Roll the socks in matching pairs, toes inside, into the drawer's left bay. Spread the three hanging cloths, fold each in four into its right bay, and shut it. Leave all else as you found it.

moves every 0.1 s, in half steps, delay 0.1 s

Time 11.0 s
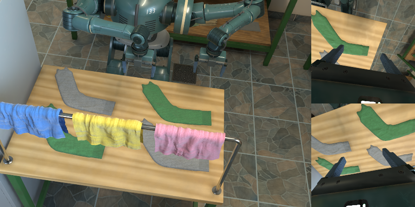C553 R499799507500600500599500484110e431753536 L578808520500600499599500485110e627758578

B500500485
B500500484
B500500483
B500500483
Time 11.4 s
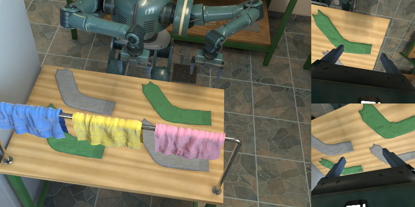C553 R494799507500600500598500480110e428753540 L574808517500600499598500480110e625758573

B500500482
B500500482
B500500482
B500500483
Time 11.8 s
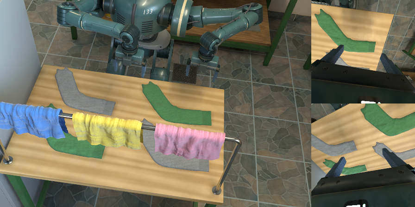C553 R489799508500600500597500475110e424753543 L568808513500600499597500475110e623758566

B500500483
B500500483
B500500484
B500500486
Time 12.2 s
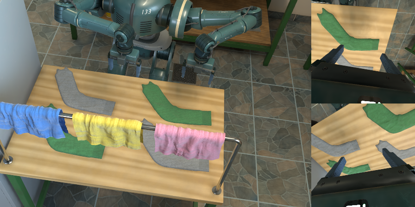C553 R484799508500600500595500470110e421753547 L563808510500600499596500470110e621758560

B500500488
B500500489
B500500490
B500500491
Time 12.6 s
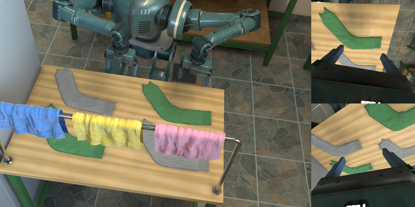C553 R480799509500600500594500466110e418753550 L560808508500600499594500467110e619758555

B500500493
B500500496
B500500498
hold
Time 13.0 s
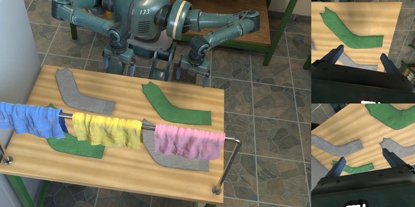C553 R478799509500600500594500465110e417753552 L558808507500600499594500465110e617758553

hold
B500500499
B500500497
B500500496
B500500496
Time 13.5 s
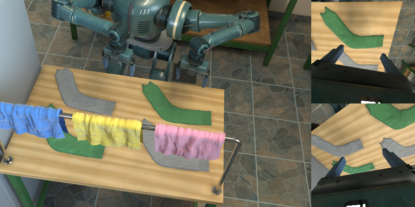C553 R478799510500600500593500464110e417753552 L557808506500600499594500465110e617758552

B500500496
B500500495
B500500494
B500500493
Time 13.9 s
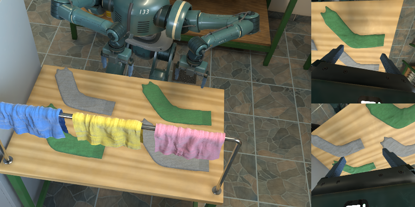C553 R476799510500600500593500463110e416753554 L556808506500600499593500464110e616758551

B500500492
B500500492
B500500492
B500500492
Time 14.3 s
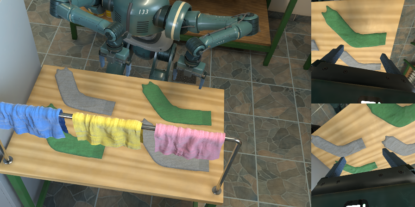C553 R474799510500600500592500461110e415753555 L554808504500600499592500462110e615758548

B500500491
B500500491
B501500491
B501500491
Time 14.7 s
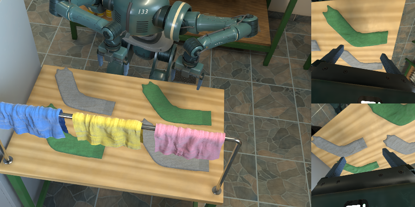C553 R472799511500600500591500459110e413753558 L551808503500600499591500459110e614758545

B500500506
B500500517
B500500522
hold
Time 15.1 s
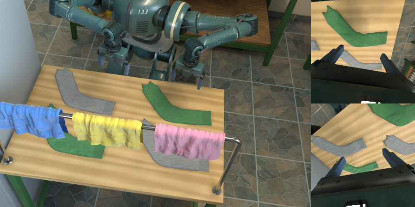C553 R474799510500600500592500461110e414753557 L553808504500600499592499462110e614758547

hold
hold
hold
hold
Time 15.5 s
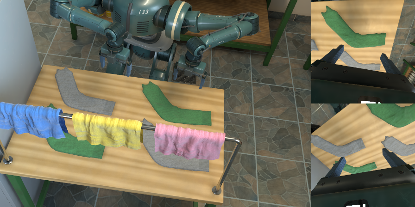C553 R475799510500600500592500462110e415753555 L555808505500600499593500462110e616758549

hold
hold
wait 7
R490506497500502500500
R479512496500506500492
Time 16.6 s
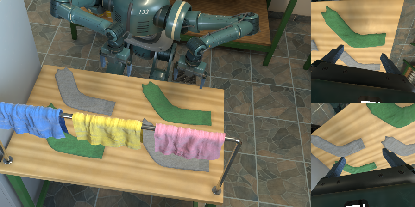C553 R475799510500600500592500462110e415753555 L555808505500600499593500462110e616758549

R459522491500512500500
R443528487500516500491
R433534484500518500500
R429536486500518500494
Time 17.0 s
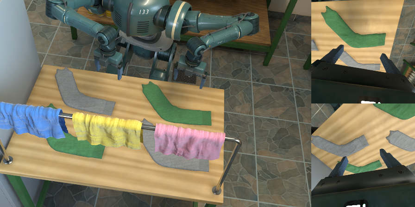C553 R466804508500600500589500453096e410756556 L555808505500600499593500462110e616758549

R429538486500518500500
R429538484500518500494
R429538484500518500500
R430536483500518500494
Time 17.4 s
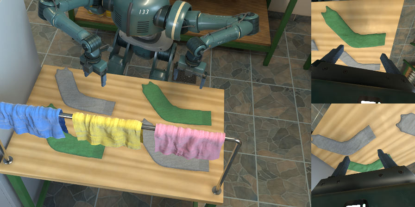C553 R451812505500600500582500442084e401761560 L555808505500600499593500462110e616758549

R429536484500520500500
R429536484500520500494
R431536485500518500500
R429538486500518500493
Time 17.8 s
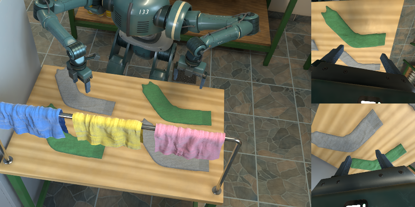C553 R436820502500600500573500431072e394765563 L555808505500600499593500462110e616758549

R429536486500518500500e480512515
R429536486501520502494
R430534483498520501500
R430538483498518501494
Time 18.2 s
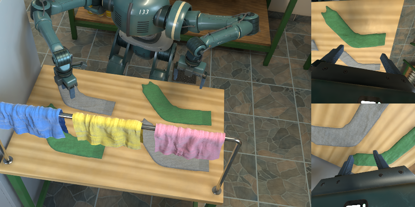C553 R421828498500600501563501422058e390769566 L555808505500600499593500462110e616758549

R429538484500518500500
R431536485500518500494
R431534485500518500500
R436534485500518500500
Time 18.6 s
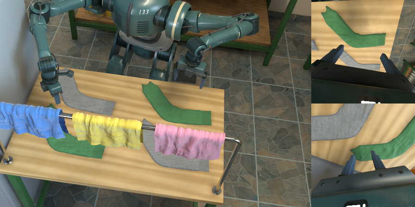C553 R406836495501600500552500414046e387774567 L555808505500600499593500462110e616758549

R452526489500514500500
R472516494499508503500
R486506497
hold
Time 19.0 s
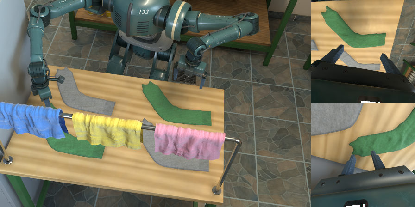C553 R397840493500600500544500410046e387777567 L555808505500600499593500462110e616758549

hold
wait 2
L500500496501498502500
L503502490500494504500
L504504483499490509500
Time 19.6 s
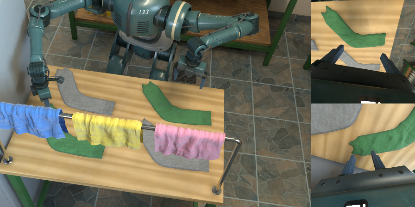C553 R397840493500600500544500410046e387777567 L555808505500600499593500463110e616758549

L504506477499488513500
L503508471500486517500
L505512464501482519500e510552492
L504516457503478523500e508562488
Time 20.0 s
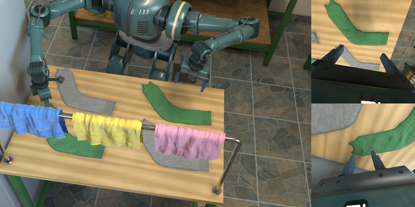C553 R397840493500600500544500410046e387777567 L556809500491600499595509471110e618764549

L500522452504478524500e504568483
L493528447506478526500e497574477
Re502502499 L486536443509478527500e490580470
L478542442511478528500e484582466
